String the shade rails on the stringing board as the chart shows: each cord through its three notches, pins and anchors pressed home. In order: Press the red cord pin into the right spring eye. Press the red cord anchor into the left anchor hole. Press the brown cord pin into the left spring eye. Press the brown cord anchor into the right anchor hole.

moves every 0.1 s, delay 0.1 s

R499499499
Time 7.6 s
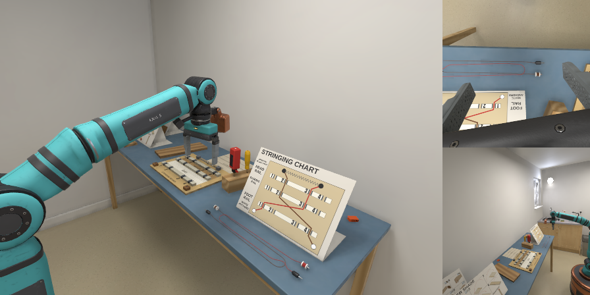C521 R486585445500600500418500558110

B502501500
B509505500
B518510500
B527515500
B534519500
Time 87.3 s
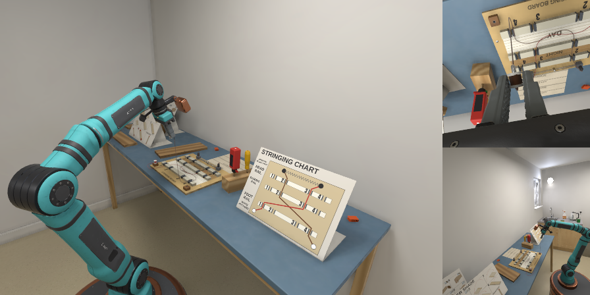C521 R445591526528593524435500576017

hold
hold
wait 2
R503500501
R507499503
R511497505
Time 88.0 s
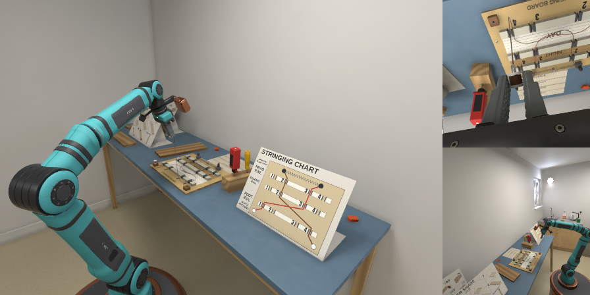C521 R444591526528593524435500576017

R514493506
R518486508
R521480509500501499500
R525475512
R529471513
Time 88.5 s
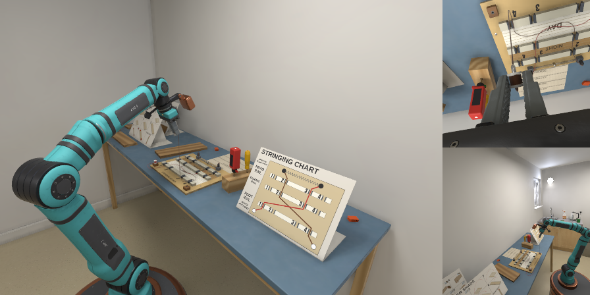C521 R450588529528593524435500576017

R532470514
R533470514
R529470512
R522470509
R514471506
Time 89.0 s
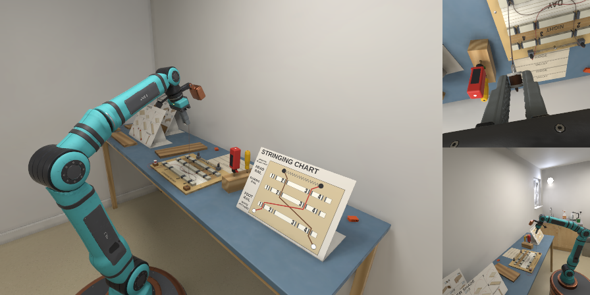C521 R463577535529593524436500577017

R507474502
R501490499
R495507497
R488521494
R481527491
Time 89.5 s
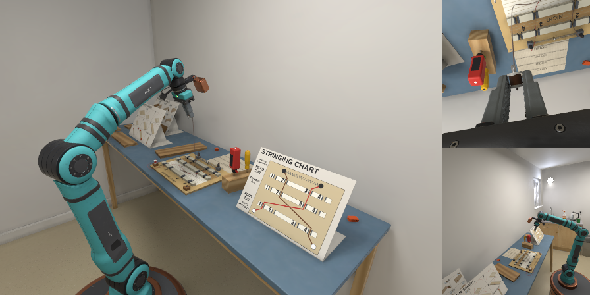C521 R466570537529593524436501577017

R475528487501500500500
R470529485
R468529484
R469529485
R472527487
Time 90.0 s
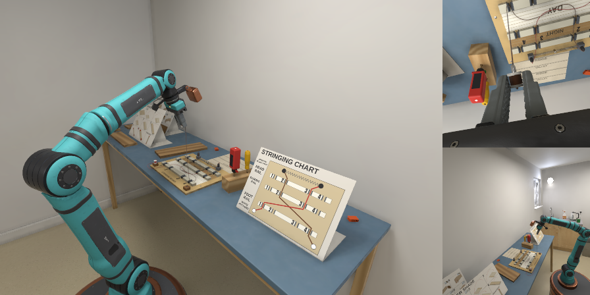C521 R456582532529592524436500577017

R475524488
R479518490
R483512491
R487507493
R490503495
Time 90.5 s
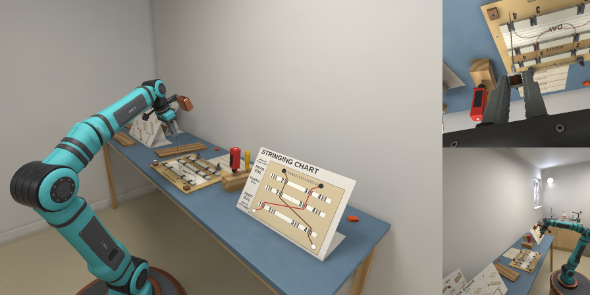C521 R447591527529592524436500577017

hold
hold
hold
hold
hold
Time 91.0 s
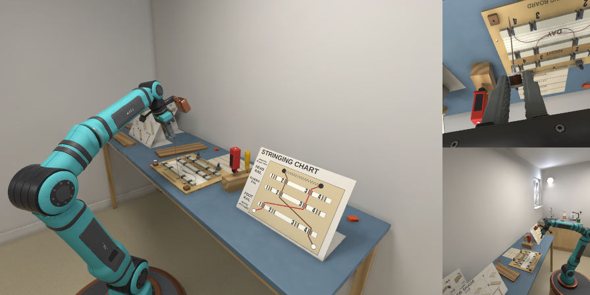C521 R445592526529593524436500577017

hold
hold
hold
R498508489499504497500
R498518479499508494500
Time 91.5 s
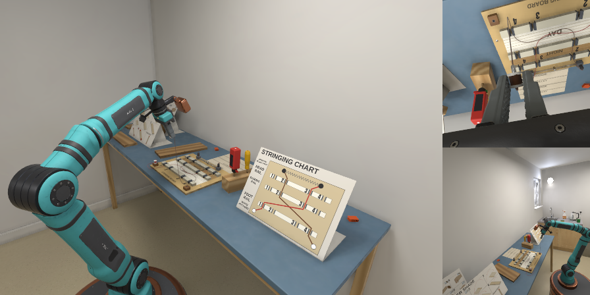C521 R445592526529593524436500577017

R503531466499513490500
R511539459499517487500
R522545457500519485500
R530547458500519483500
R535548459501519482500
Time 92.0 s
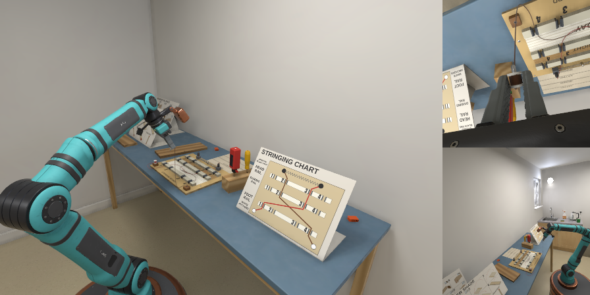C521 R448604514544588517451508587017

R538549463502519481500
R540550477503519481500
R541550494504518480500
R540549513505517480500
R535547527506516480500
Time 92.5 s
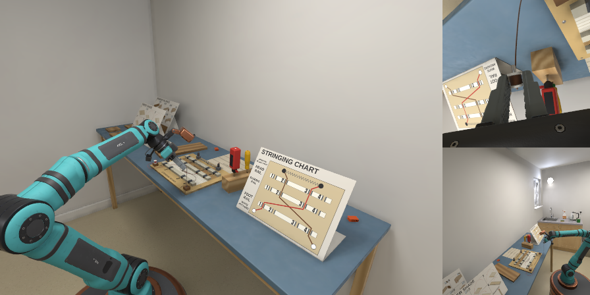C521 R464624502568573506478513597017

R517541535506514480500
R498535539507513480500
R480530539507512481500
R469527536507510483500
R471527527505508487500
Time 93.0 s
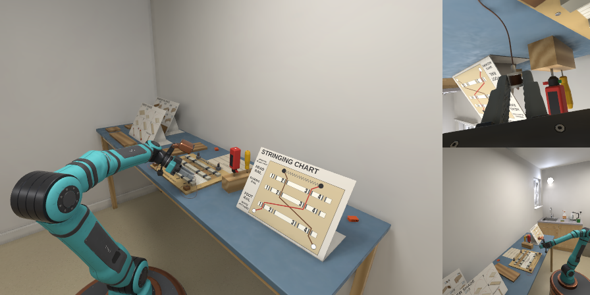C521 R469640515585552496501506600017

R480527516
R491522506
R497513501
hold
R499502499
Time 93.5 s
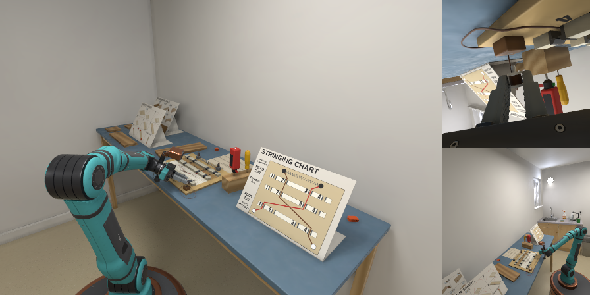C521 R462650522590542492509500600017

hold
hold
R499503500501500503500
R500506500501500506500
R500508500501500506500
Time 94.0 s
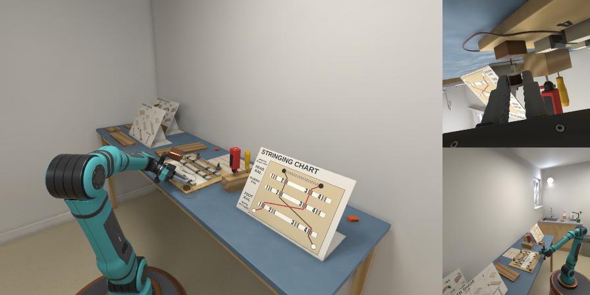C521 R461651522590543492509500600017

R499509500
R499509500
R499509499500500501500
R498510500
R498510500
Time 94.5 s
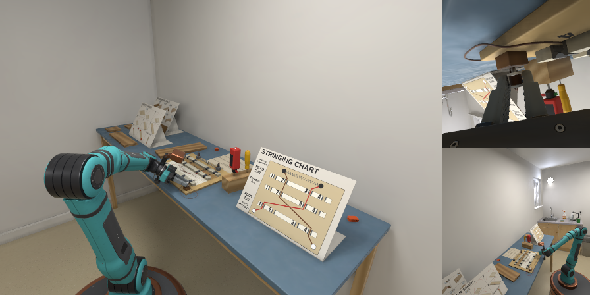C521 R462654522588547492509500600017

hold
hold
hold
R499502500
R499499500
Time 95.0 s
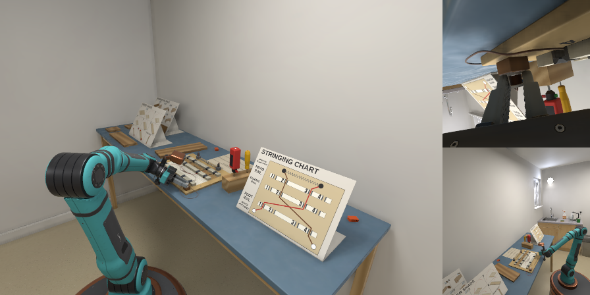C521 R462655522588546492509500600017

hold
R499498500
hold
hold
R498498500501500500516
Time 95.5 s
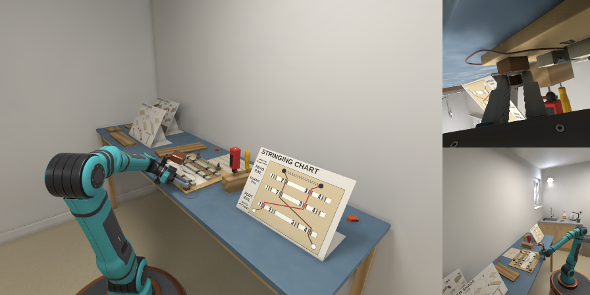C521 R462655522587548492509501600017

R498499500
hold
hold
R499498499
R496490499
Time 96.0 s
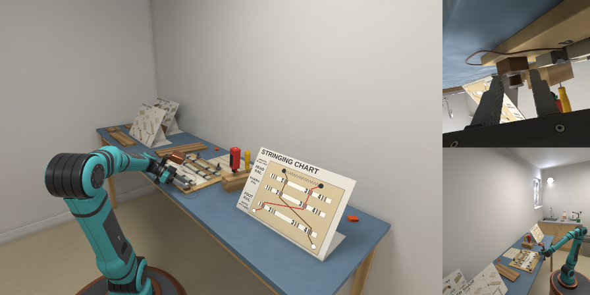C521 R461655522587548492509500600033

R492479500499499501512
R485465503498497504500
R479455506496494509516
R474453510494489517500
R472455513491484523515
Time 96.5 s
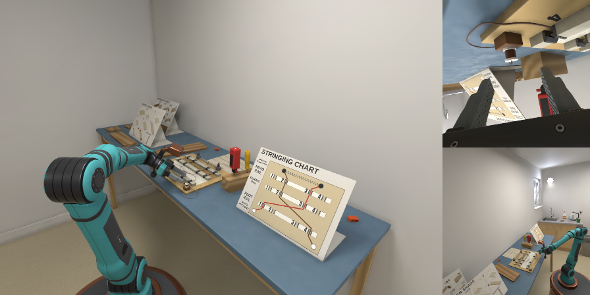C521 R457645524585553494505503600059

R472459515491479527500
R471461516491476528514
R471461516493473528500
R471462517495472527514
R472462517498471526500
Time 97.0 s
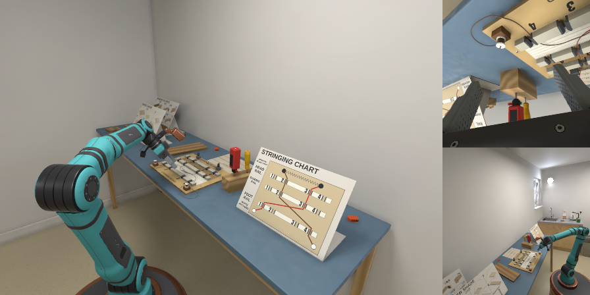C521 R445629529560580507472513595099

R473463516500471524508
R476468514501475520500
R481474511502480515500
R488484507502487509500
hold
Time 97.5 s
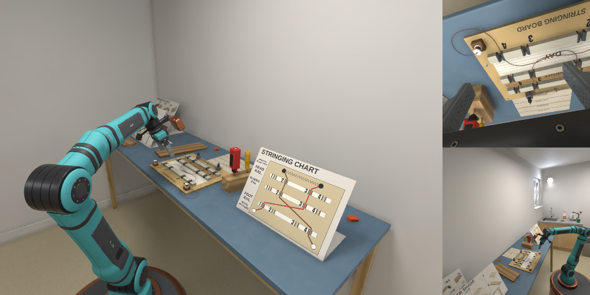C521 R435616535530593521438502579110

R497496501
hold
hold
hold
hold
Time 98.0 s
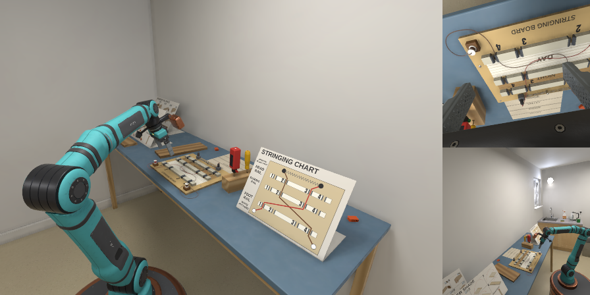C521 R434615535527594523435500576110

hold
hold
hold
hold
hold
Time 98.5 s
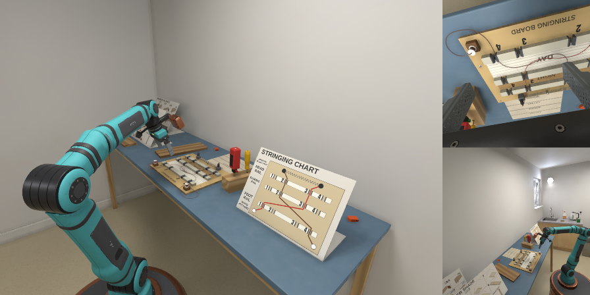C521 R434615535527594523435500576110

done
